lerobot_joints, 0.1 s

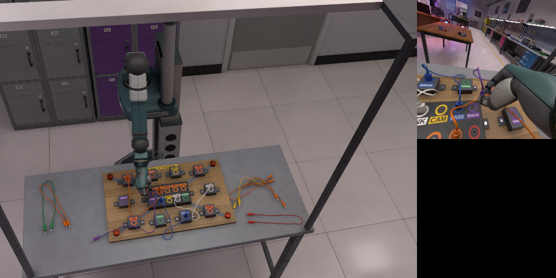R joints -84 42 118 -29 33, 90 576 105, -30 30 -90, 53 84 11, 1, tips 15 36 123, 16 58 125, 7 45 63. Torso joints 744. Base. Camera 264 1654 1846, -23 -60 -77, -97 24 10
{"j1.pos": -83.9, "j2.pos": 41.9, "j3.pos": 117.7, "j4.pos": -28.5, "j5.pos": 33.2, "grip.pos": 1, "thumb_x.pos": 15.3, "thumb_y.pos": 35.9, "thumb_z.pos": 123.3, "index_x.pos": 15.9, "index_y.pos": 58.0, "index_z.pos": 124.7, "middle_x.pos": 6.9, "middle_y.pos": 45.1, "middle_z.pos": 62.7, "t1.pos": 743.7, "forward.pos": 0.0, "left.pos": 0.0, "turn_left.pos": 0.0}

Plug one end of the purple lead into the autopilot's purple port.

{"j1.pos": -84.3, "j2.pos": 42.3, "j3.pos": 117.3, "j4.pos": -27.4, "j5.pos": 42.4, "grip.pos": 0, "thumb_x.pos": 16.1, "thumb_y.pos": 45.6, "thumb_z.pos": 120.3, "index_x.pos": 17.9, "index_y.pos": 48.3, "index_z.pos": 120.6, "middle_x.pos": 6.8, "middle_y.pos": 44.9, "middle_z.pos": 63.2, "t1.pos": 743.7, "forward.pos": 0.0, "left.pos": 0.0, "turn_left.pos": 0.0}
